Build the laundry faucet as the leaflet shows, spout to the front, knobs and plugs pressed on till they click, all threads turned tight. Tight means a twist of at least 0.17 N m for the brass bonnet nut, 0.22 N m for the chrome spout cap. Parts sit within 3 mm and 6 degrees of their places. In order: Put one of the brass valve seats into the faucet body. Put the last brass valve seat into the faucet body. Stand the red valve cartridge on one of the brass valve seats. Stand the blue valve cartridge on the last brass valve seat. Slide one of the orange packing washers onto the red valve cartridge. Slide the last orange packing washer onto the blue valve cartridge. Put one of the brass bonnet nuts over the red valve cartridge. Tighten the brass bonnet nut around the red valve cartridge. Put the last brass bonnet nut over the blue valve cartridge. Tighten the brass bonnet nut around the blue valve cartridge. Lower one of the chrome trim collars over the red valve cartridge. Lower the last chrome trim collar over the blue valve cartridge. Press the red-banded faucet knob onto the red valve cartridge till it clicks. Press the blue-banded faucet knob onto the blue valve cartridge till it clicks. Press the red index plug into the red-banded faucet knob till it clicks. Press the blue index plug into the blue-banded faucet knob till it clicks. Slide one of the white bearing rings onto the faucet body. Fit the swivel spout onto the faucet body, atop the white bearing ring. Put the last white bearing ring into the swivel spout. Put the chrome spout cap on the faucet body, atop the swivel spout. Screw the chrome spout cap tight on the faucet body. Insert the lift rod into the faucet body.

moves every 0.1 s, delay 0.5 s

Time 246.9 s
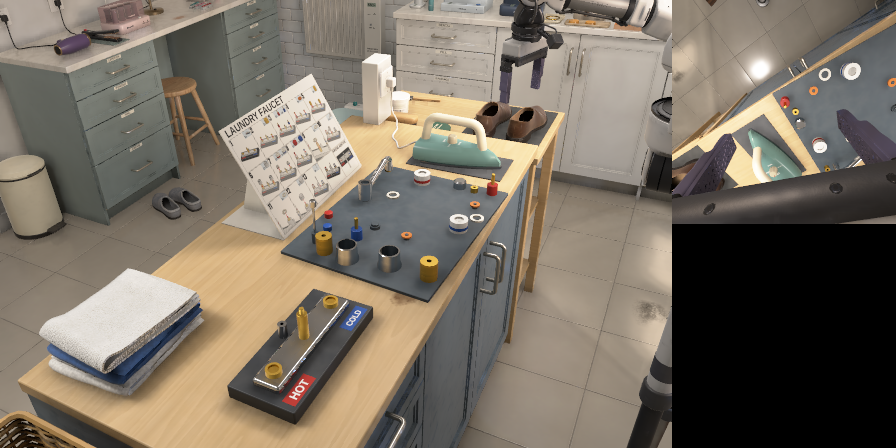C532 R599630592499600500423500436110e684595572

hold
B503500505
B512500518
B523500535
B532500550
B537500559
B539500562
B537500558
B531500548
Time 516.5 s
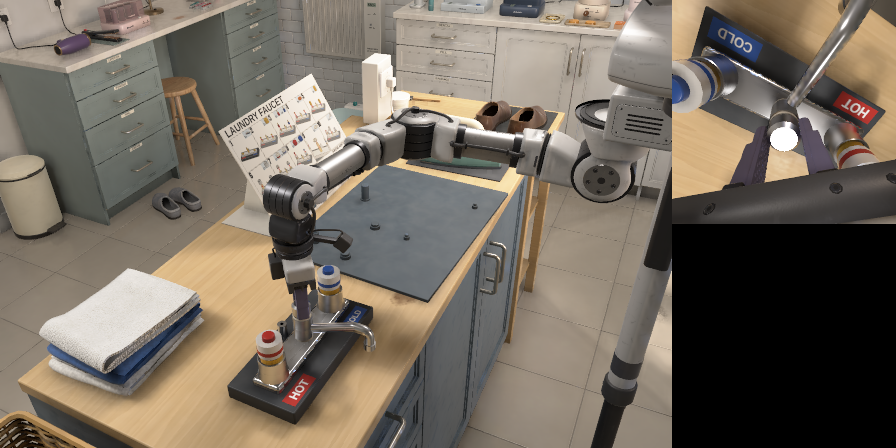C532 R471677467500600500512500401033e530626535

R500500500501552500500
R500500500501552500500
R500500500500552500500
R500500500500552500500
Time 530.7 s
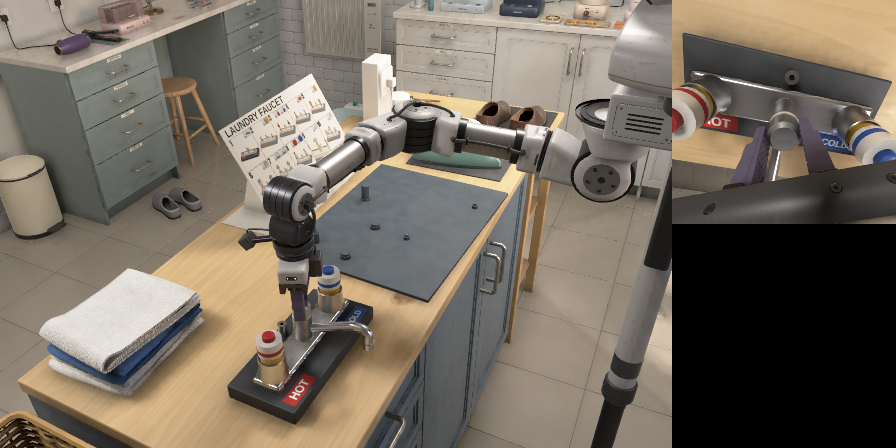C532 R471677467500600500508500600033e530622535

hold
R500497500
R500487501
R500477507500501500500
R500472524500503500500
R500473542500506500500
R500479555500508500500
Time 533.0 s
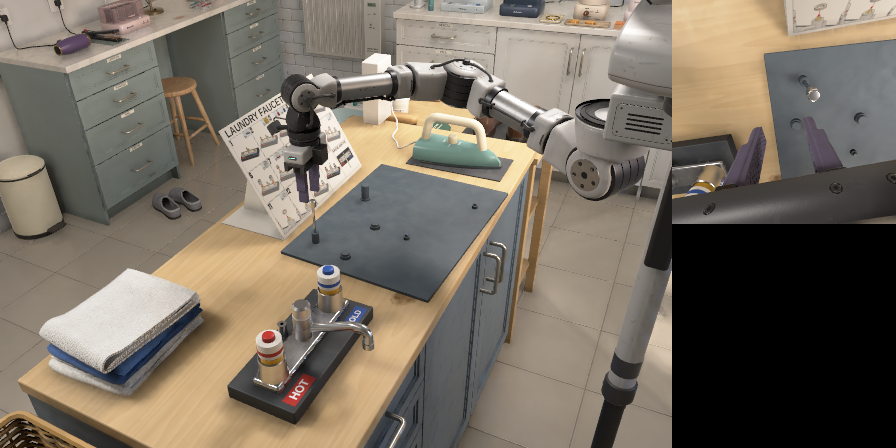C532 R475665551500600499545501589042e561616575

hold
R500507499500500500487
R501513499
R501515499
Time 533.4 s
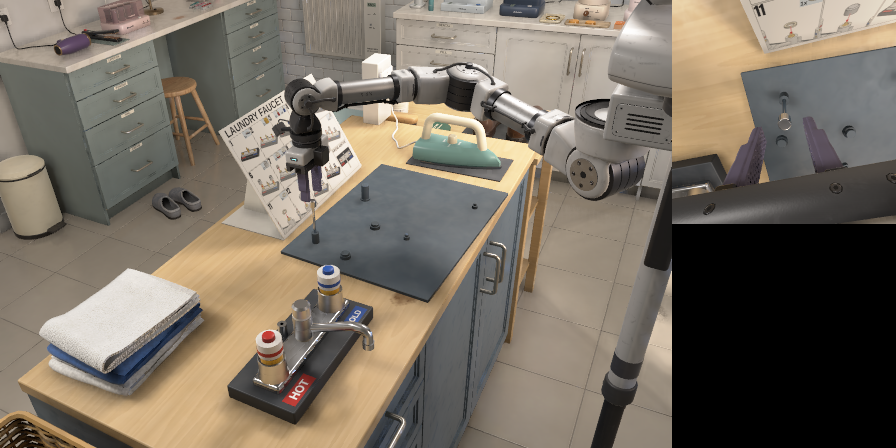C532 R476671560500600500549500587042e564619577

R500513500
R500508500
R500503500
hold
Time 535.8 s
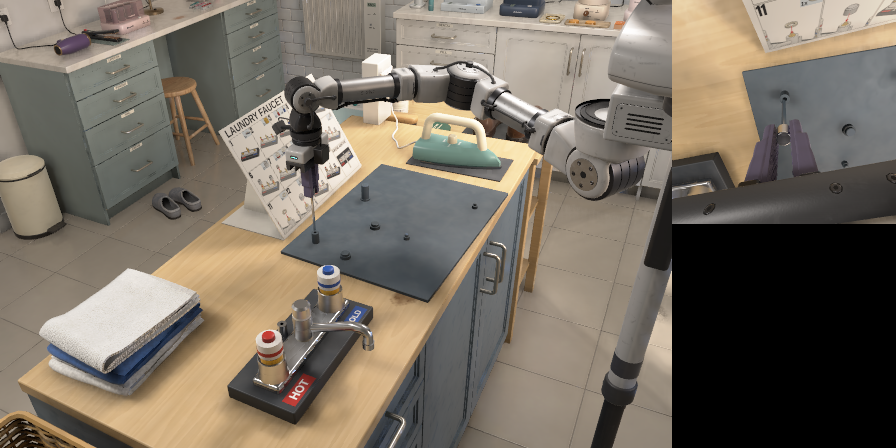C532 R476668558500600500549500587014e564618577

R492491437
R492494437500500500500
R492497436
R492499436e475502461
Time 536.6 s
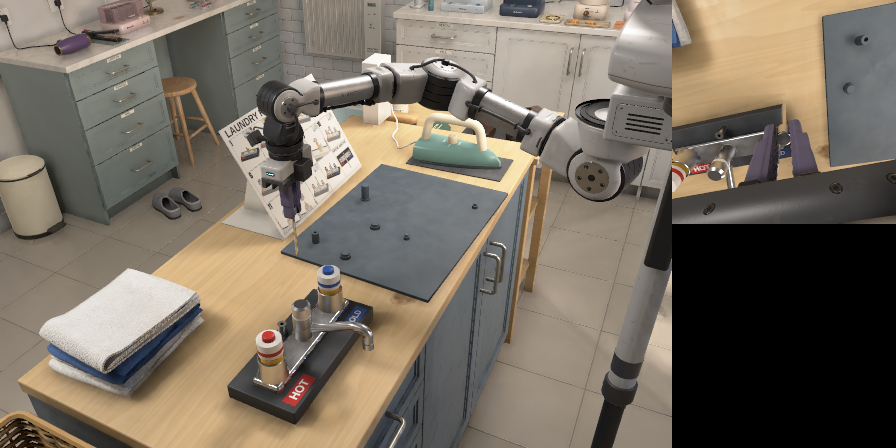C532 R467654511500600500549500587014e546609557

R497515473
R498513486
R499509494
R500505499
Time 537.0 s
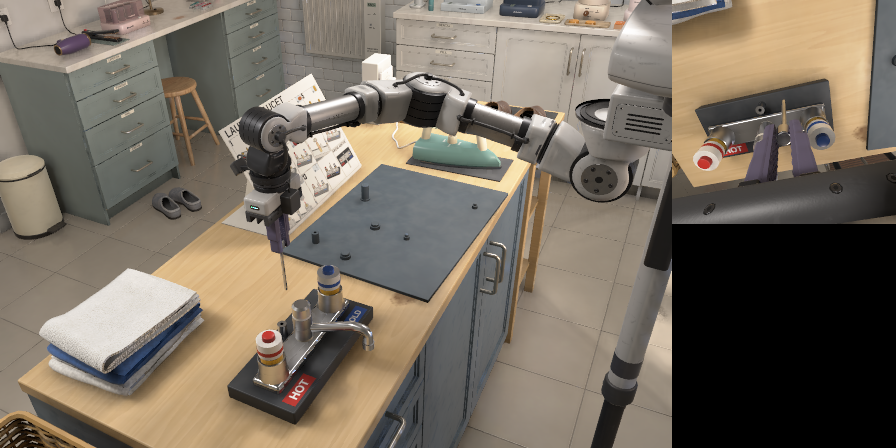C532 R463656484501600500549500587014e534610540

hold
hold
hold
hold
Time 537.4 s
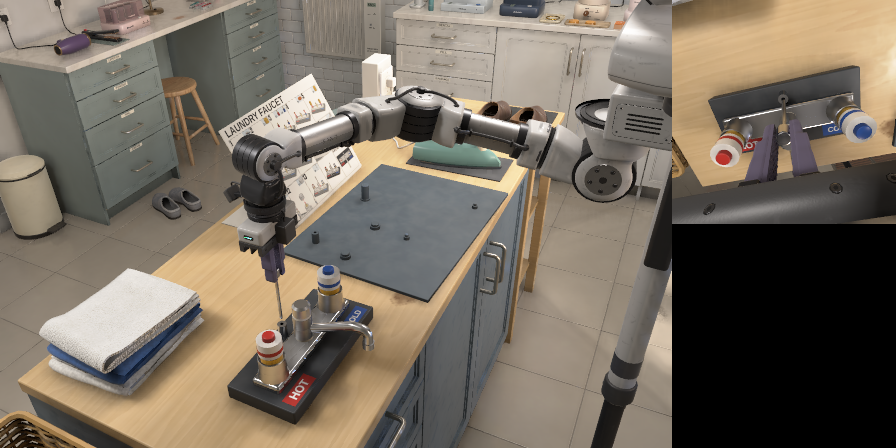C532 R461662473500600500549500587014e530613530

R500501500
R500503500
R500504500
R500503500
R500503500
R501503499
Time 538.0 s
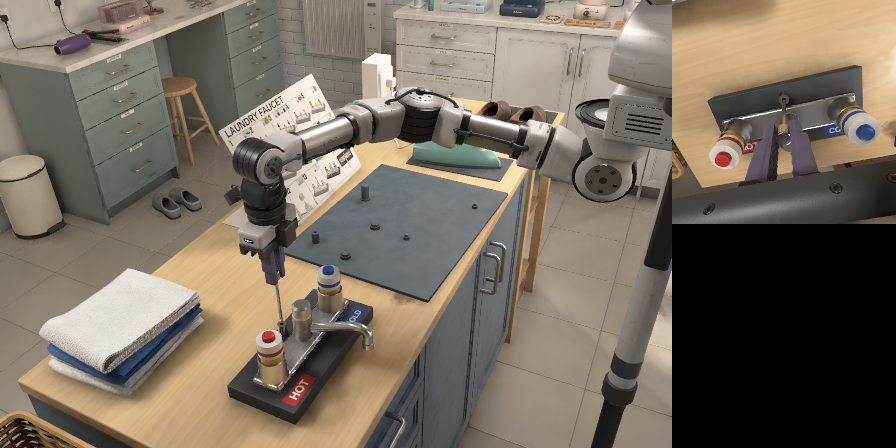C532 R461663473500600500549500587014e530614530

R501503499
R500503500
R500504500
R500505500
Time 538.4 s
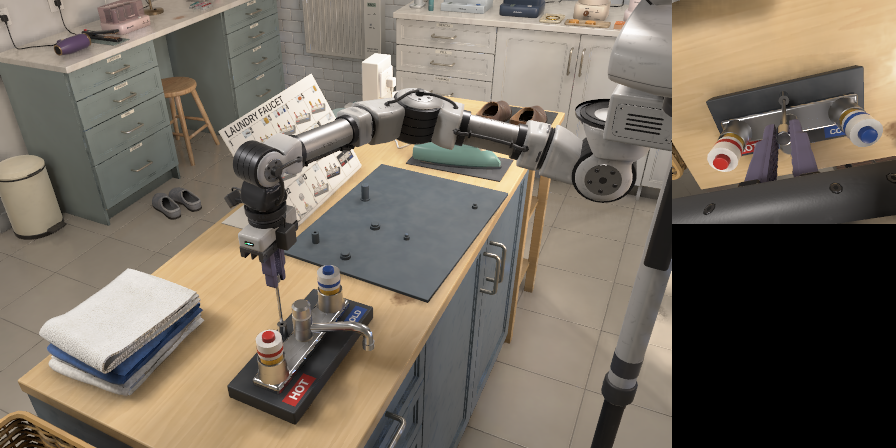C532 R461664473500600500549500587014e530614530

R500505500
R500505500
R500505500
R500506500
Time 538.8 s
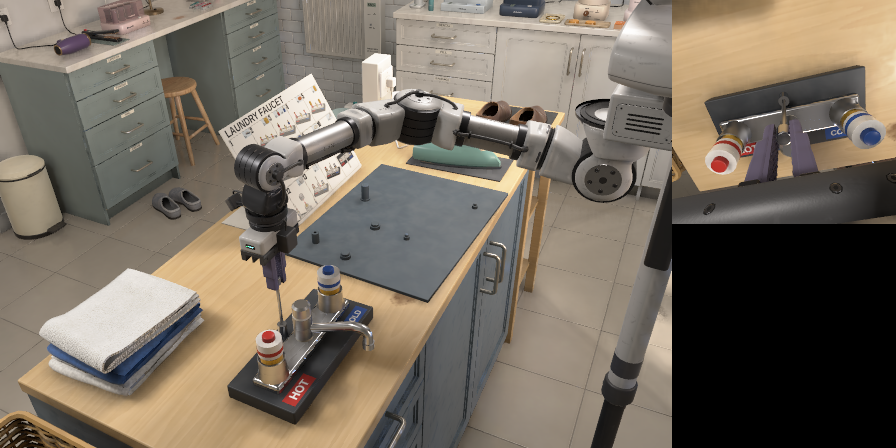C532 R461666473500600500549500587014e530615530

R500506500
R500506500
R500505500
R500505500
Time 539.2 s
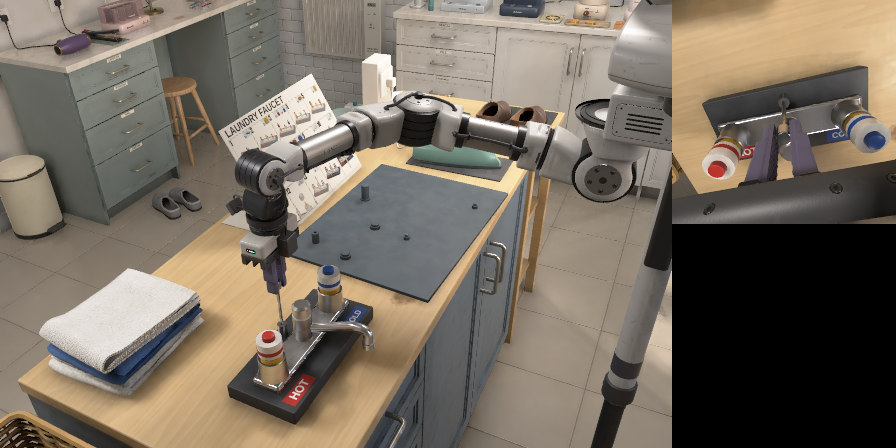C532 R461668473500600500549500587014e530616530

R500505500
R500505500
R500503500
hold
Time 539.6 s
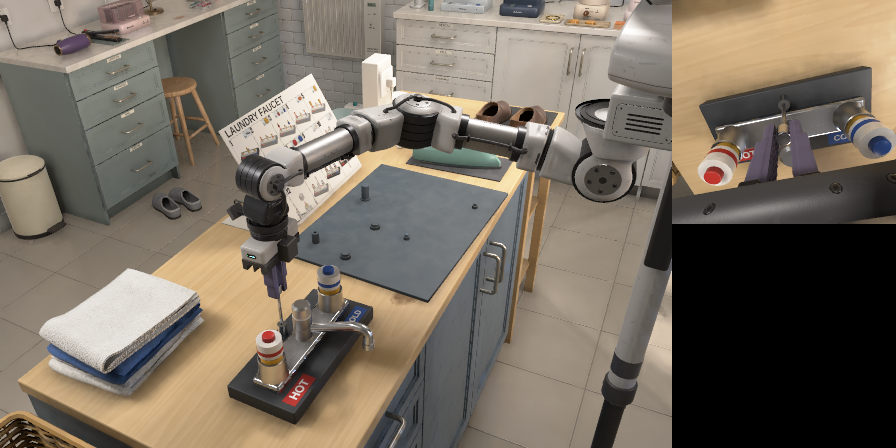C532 R461671473500600500549500587014e529617531

R500500500
hold
hold
hold
hold
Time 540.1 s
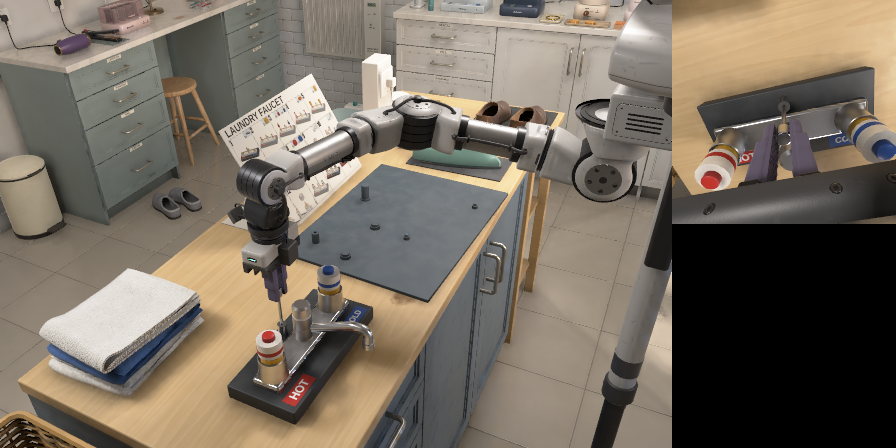C532 R461672473500600500549500587014e529618531

hold
R500500500500500500526
hold
hold
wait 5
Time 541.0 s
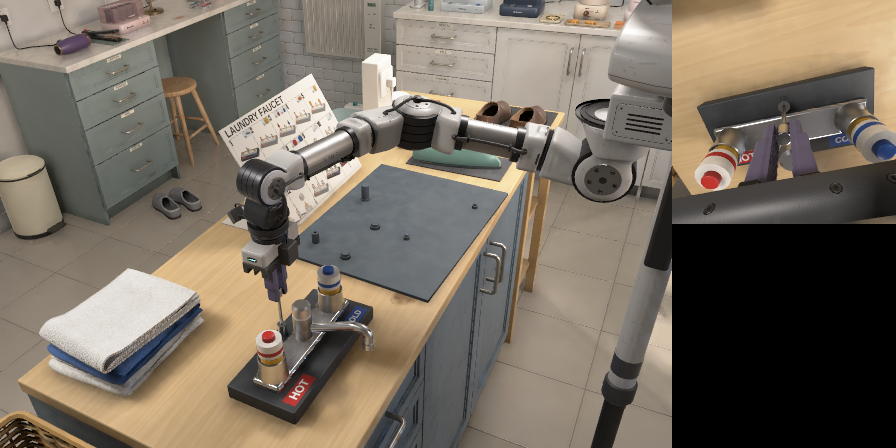C532 R461672473500600500549500587014e529618531

R500495500
R500485500
R505473501
R514463503
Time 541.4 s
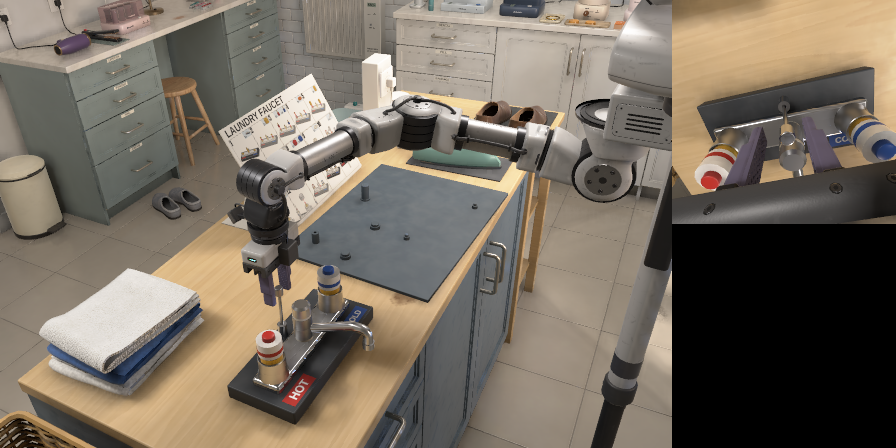C532 R461672473500600500549500587040e529618531

R525460507
R535464509
R541469511
R545474512
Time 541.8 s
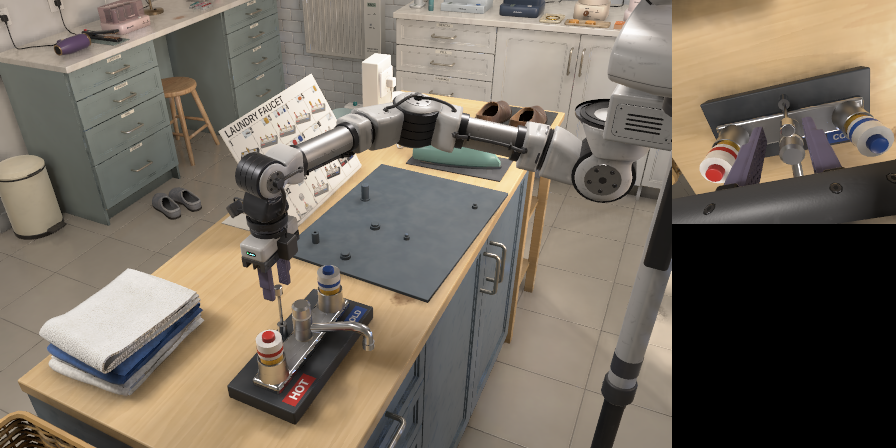C532 R461668473500600500549500587040e530616531

R547478512
R546481512
R540486510
R530491507
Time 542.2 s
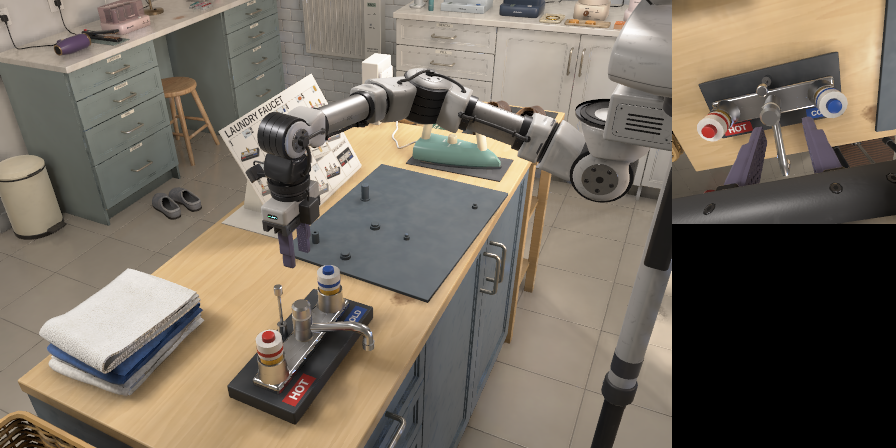C532 R474652475500600500549501587040e534607538

R518495504
R508498502
hold
hold
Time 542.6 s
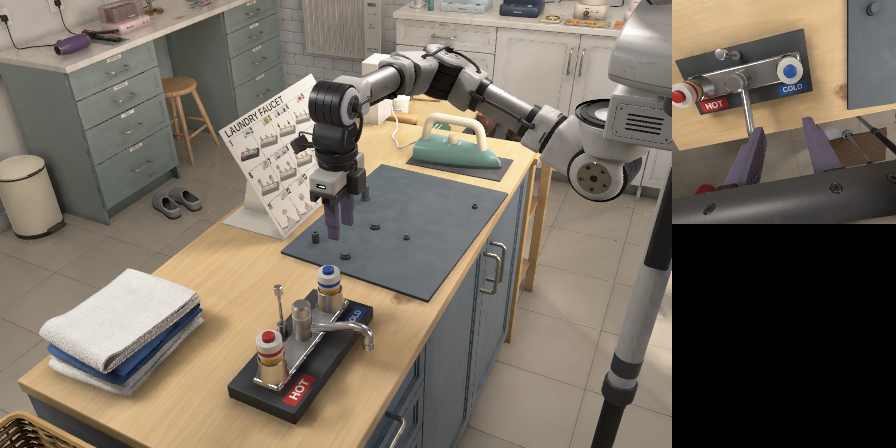C532 R494642480499600500549501587040e544600550

hold
hold
hold
hold
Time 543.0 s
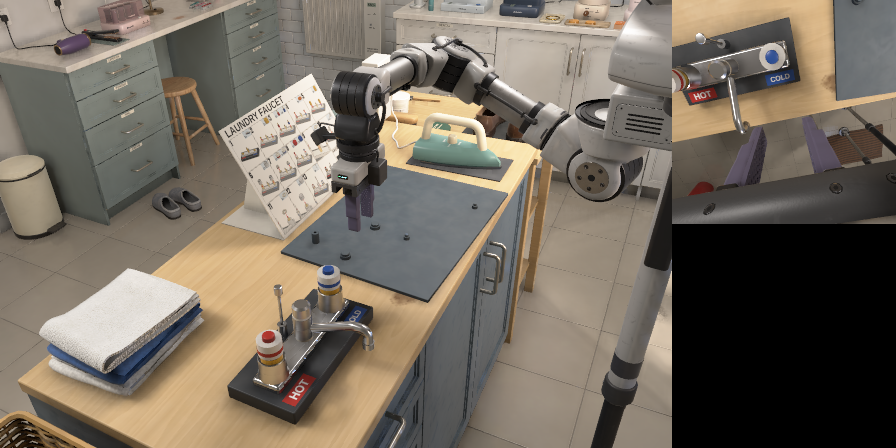C532 R500640481500600500549500587040e549598555

hold
hold
hold
hold
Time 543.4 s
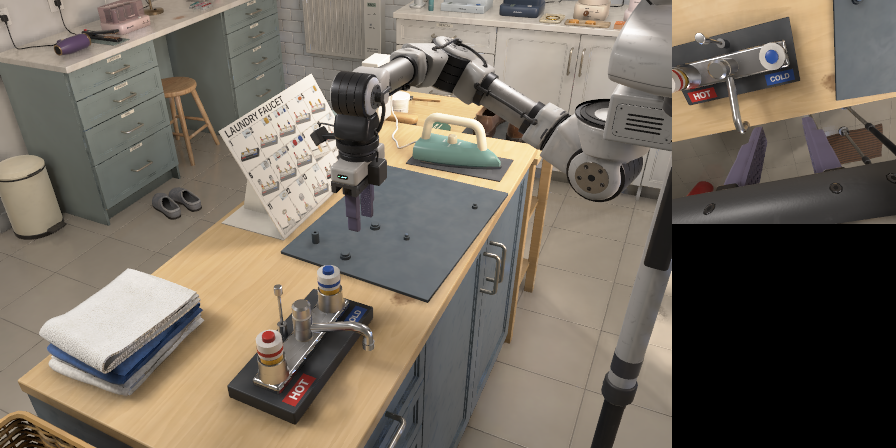C532 R500641481500600500549500587040e548598555

hold
hold
hold
hold
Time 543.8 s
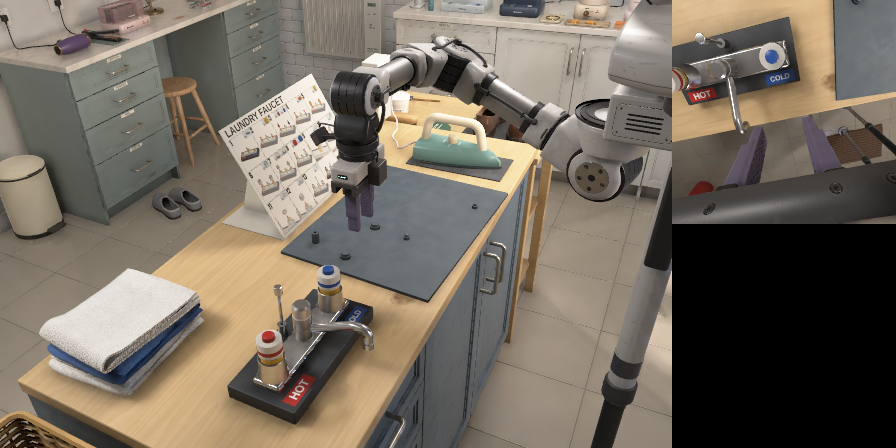C532 R500641481500600500549500587040e548598555

done
